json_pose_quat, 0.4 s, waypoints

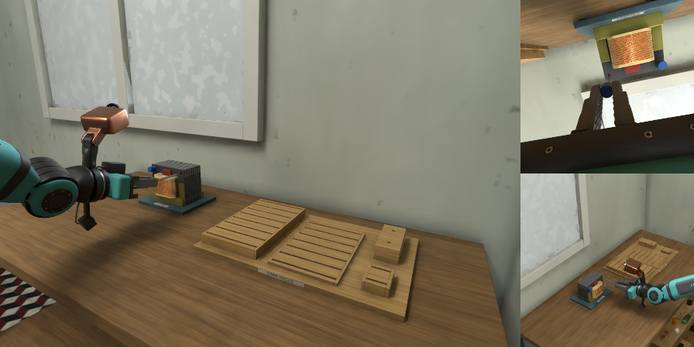R 653 -173 107, 90 -39 -21, 40 92 -1, 14. Camera -12 -509 324, 96 10 -27, 11 -99 1
{"arm": {"position": [0.653, -0.173, 0.107], "rotation": [0.615, 0.157, 0.761, -0.131], "gripper": 0.014}}

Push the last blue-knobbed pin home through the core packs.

{"arm": {"position": [0.671, -0.180, 0.107], "rotation": [0.616, 0.157, 0.761, -0.131], "gripper": 0.000}}
